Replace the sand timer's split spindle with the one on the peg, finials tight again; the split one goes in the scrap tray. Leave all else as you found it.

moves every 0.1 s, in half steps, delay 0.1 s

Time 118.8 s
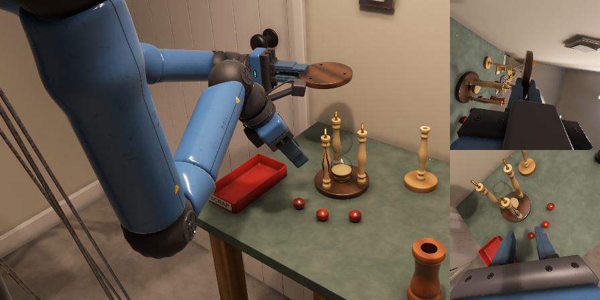C531 R519643479551583522528508404039e463609392 L532627536590500455500400500013e433588510

R531490525503476473500
R539500529503476473500
R539504529505480476500
R528504521504486482500
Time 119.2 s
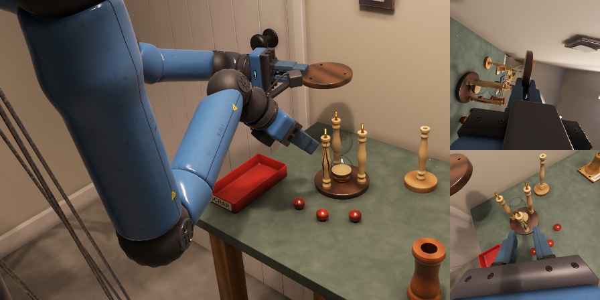C531 R526640484562571534546503411033e462610389 L532627536590500456500400500013e433588510

R517502512502490489500
R506500505
hold
R500500500502500499500
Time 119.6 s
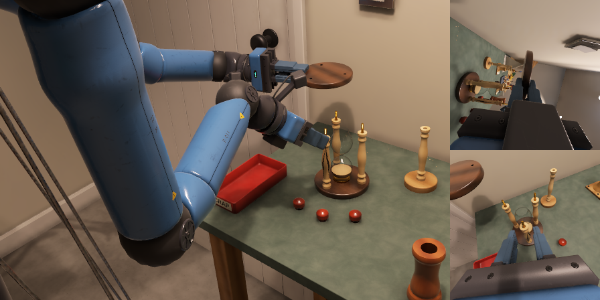C531 R530641487565565540553500415033e462610389 L532627536590500456500400500013e433588510

hold
hold
R505506504
R513512508
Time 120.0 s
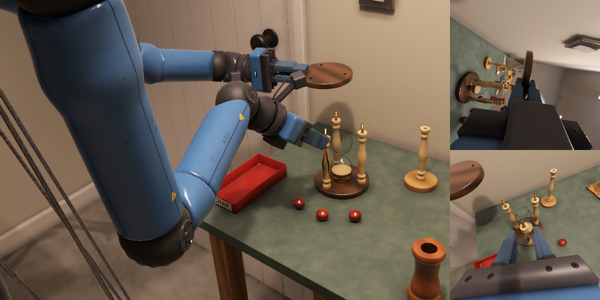C531 R530641487565564541553500415033e462610389 L532627536590500456500400500013e433588510

R521518512
R524524515
R521520515
R516514511
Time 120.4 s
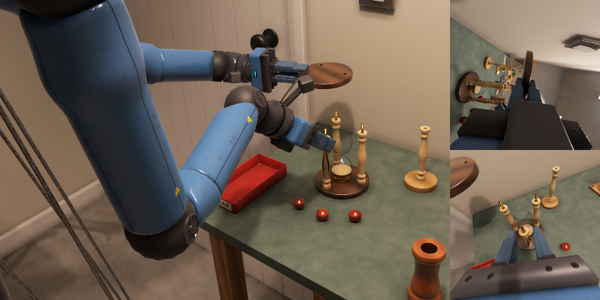C531 R534645490565564541553500415033e464609393 L532627536590500456500400500013e433588510

R508508504
hold
hold
R499498498500500500466
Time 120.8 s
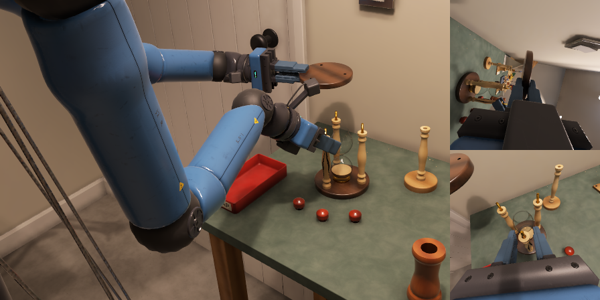C531 R536647491565564541553500415033e465609394 L532627536590500456500400500013e433588510

hold
hold
hold
hold
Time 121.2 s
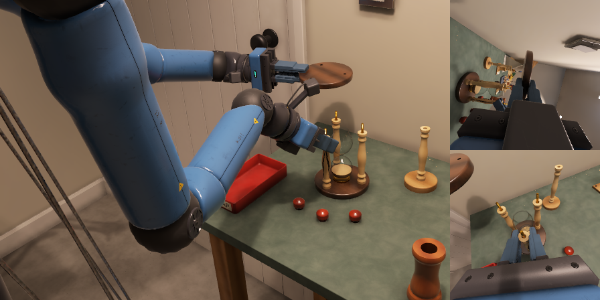C531 R536647491565564541553500415018e465609394 L532627536590500456500400500013e433588510

hold
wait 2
R500488500
R500472500
R500450500
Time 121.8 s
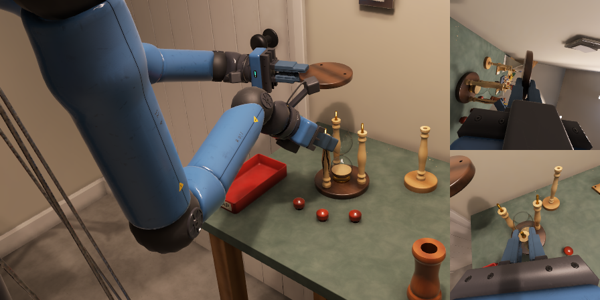C531 R536645491565564541553500415018e465609394 L532627536590500456500400500013e433588510

R500432500
R500424500
R500422500
R500420500
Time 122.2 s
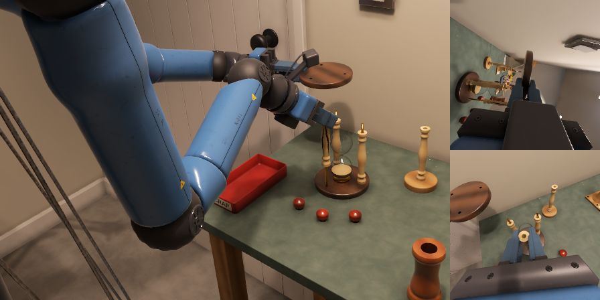C531 R536630491565564541553500415018e466608395 L532627536590500456500400500013e433588510

R500420500
R500424500
R500428500
R500446500
